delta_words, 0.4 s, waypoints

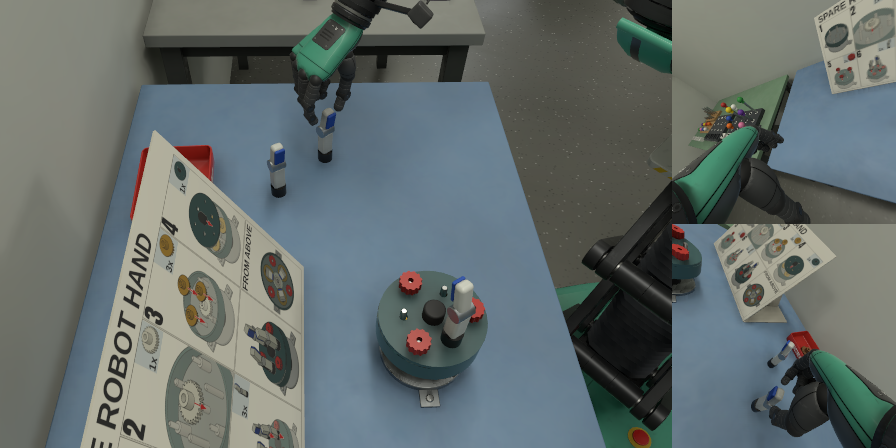R -3 583 686, 0 100 0, -76 0 -65, 20, tips 15 23 124, 15 72 125, 7 44 74, -10 41 66, -22 40 59. L 342 445 76, 0 100 0, 75 0 66, 96, tips 15 12 123, 21 -106 124, 4 -106 125, -12 -107 122, -28 -104 102. Base. Camera 686, 2 78 62, 100 -2 0

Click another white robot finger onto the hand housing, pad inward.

R down 10 tipaway 0 close 8t500506500i500493500m499500500r500500500l500500500 L right 0 B500500500
